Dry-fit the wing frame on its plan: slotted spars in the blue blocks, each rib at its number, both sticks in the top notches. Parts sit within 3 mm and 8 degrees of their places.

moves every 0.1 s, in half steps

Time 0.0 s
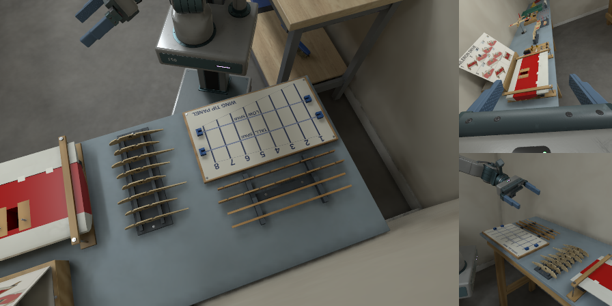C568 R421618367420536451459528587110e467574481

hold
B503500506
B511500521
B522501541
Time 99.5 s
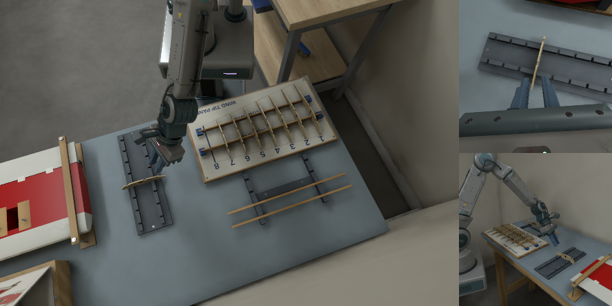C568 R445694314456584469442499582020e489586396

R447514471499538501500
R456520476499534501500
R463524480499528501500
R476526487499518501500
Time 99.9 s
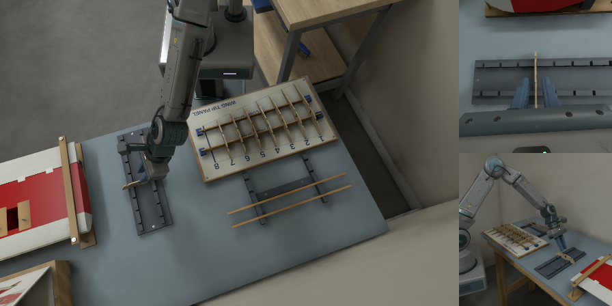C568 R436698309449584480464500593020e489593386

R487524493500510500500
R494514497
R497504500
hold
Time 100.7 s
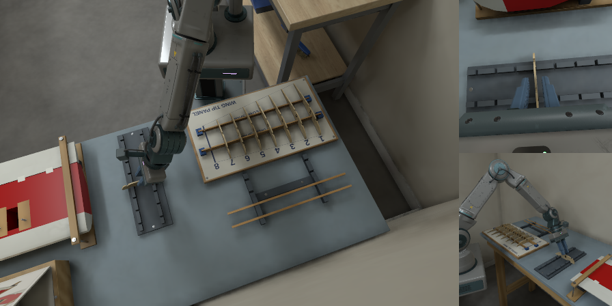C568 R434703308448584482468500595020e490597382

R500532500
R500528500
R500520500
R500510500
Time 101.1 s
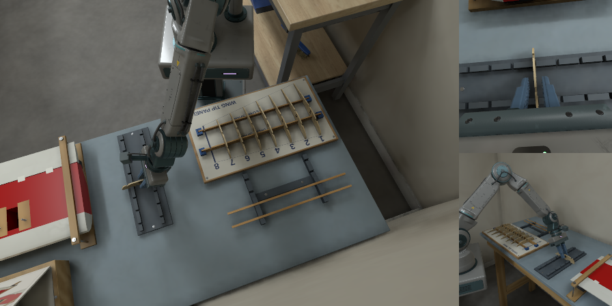C568 R434709308448583482468500595020e491600379

R500504500
hold
R500500500500500500480
hold
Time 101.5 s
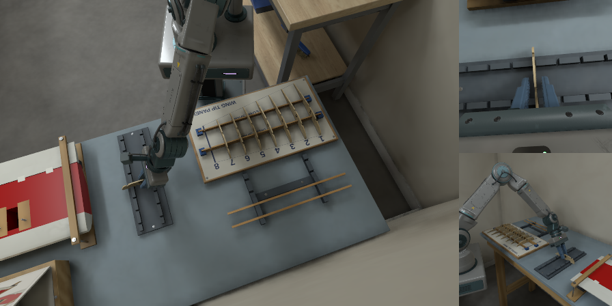C568 R434709308448583482468500595005e491601378

hold
hold
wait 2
R500486500
R500470500
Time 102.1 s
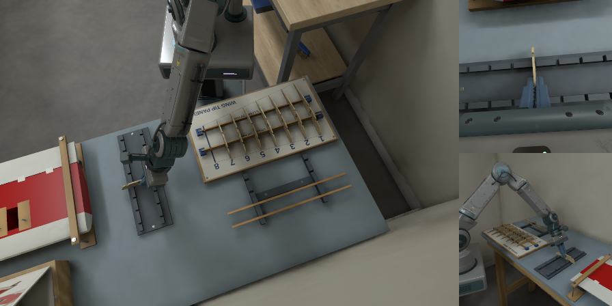C568 R434709308448583483468500595002e491600379

R500452500
R503446503500498500500
R510452507500490500500
R517466511500482500500
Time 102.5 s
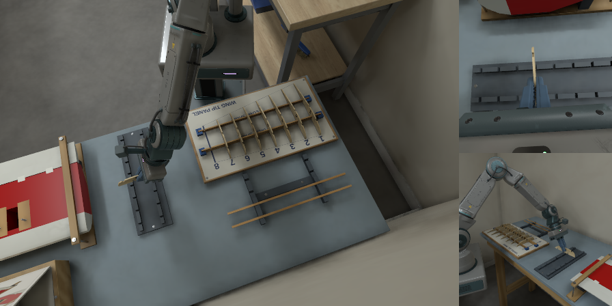C568 R435698309449584480463500593002e489594385

R527476515500474500500e505472541
R534482520500468500500
R541486524500464500500
R543490525500462500500
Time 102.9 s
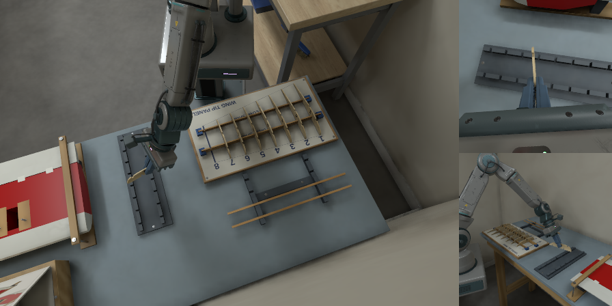C568 R443694313455583469443500582002e489588394

R543494525501460499500
R543496525501460499500
R544498527500460500500
R545500525500460500500
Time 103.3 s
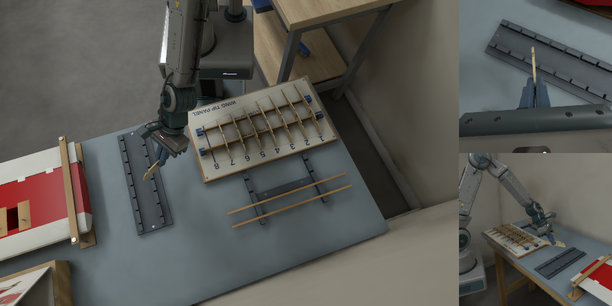C568 R452694319465583457422500563002e487582403

R544500527500460500500
R544500527501460499500
R545500528501460499500
R545500528500462500500
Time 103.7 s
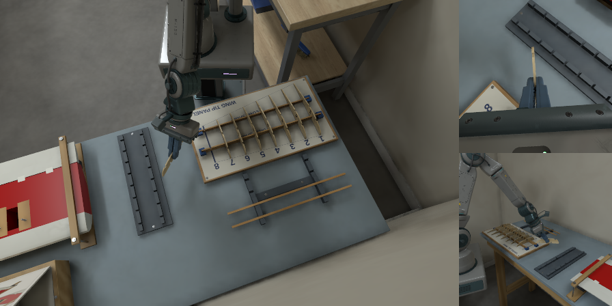C568 R461693324479584450408500538002e484579410

R545500528500462500500
R545502528500460500500
R543502528500460500500
R544504529501460499500
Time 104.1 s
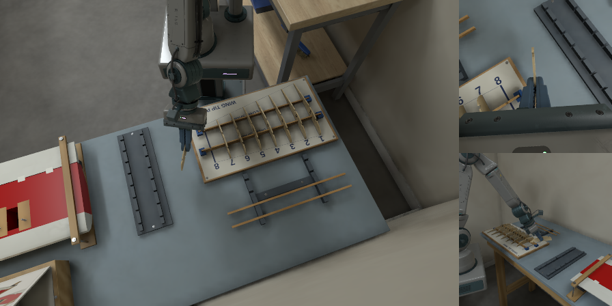C568 R470694330493584446401499511002e481576416

R545504531501460499500
R544506529500460500500
R545512531500460500500
R544516529500464500500
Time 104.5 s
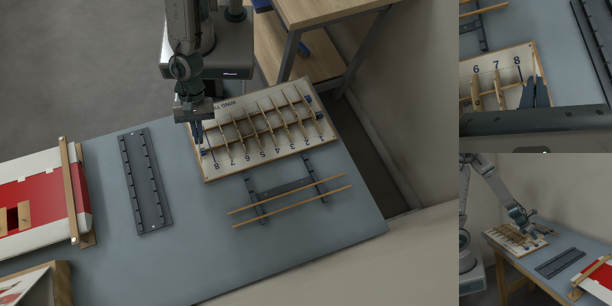C568 R478695335507584446401499487002e476575419

R536518524501470499500
R528522520501476499500
R518526513501484499500
R509524508500492500500
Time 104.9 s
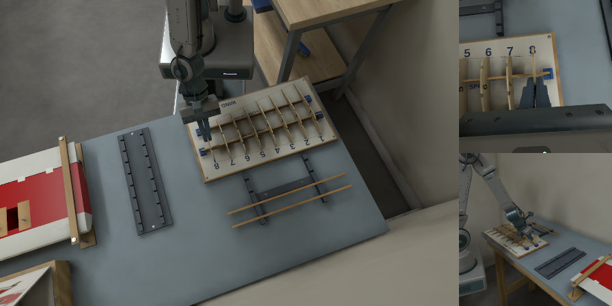C568 R484700339517584449405500469002e477575417

R503516503
hold
hold
hold
R500502500
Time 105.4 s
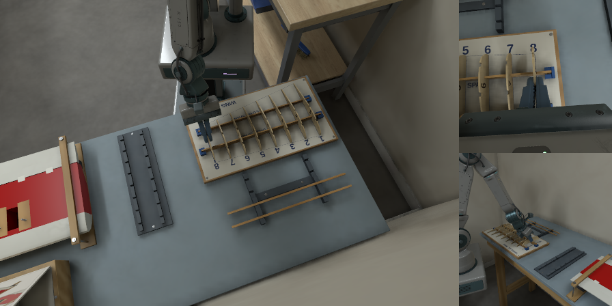C568 R485701339517584448405500468002e479576415

R497506500499498499500
R497510500
R497510500
R500510500
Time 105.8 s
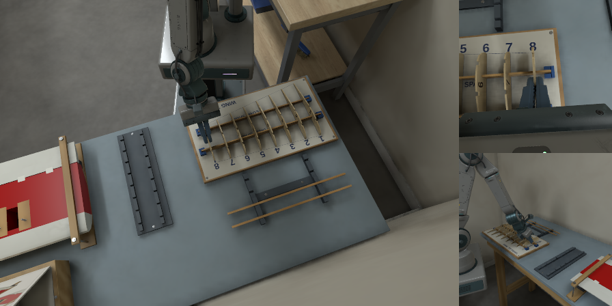C568 R484703339518584448405500467002e480577413

R501510501
R500512500
R500512500
R500510500
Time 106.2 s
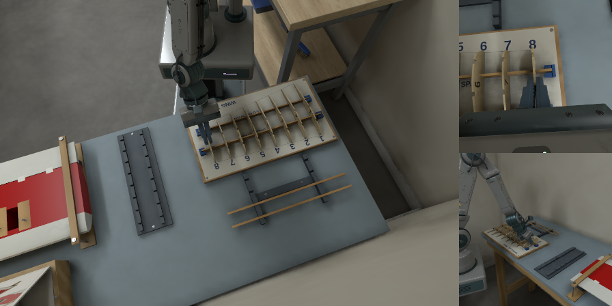C568 R484705339518584448405500467002e482578411

R500510500
R500510500
R500512500
R500510500
